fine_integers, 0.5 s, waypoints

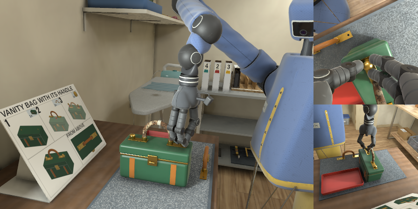R 487 256 164, 0 0 -100, 57 82 0, 8, tips 0 -16 176, 15 16 178, -15 15 177. Camera 497 1051 496, 10 -96 -27, -99 -12 5
48701,25621,16445,-9299,-29949,-46,847,0,-1579,17624,1517,1552,17791,-1517,1483,17750

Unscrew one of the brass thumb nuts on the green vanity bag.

49011,25577,16439,2667,-31303,-89,0,0,-725,17241,1517,811,17519,-1517,1021,17542
